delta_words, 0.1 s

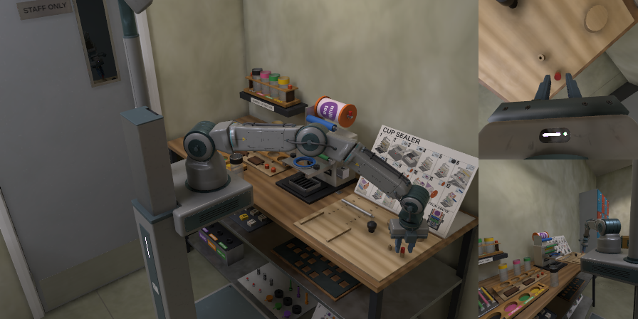R 479 977 1194, 1 98 20, 100 0 -8, 30. Base. Camera 1785, -3 46 89, 100 7 0

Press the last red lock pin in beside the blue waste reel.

R left 1 down 5 B500500500
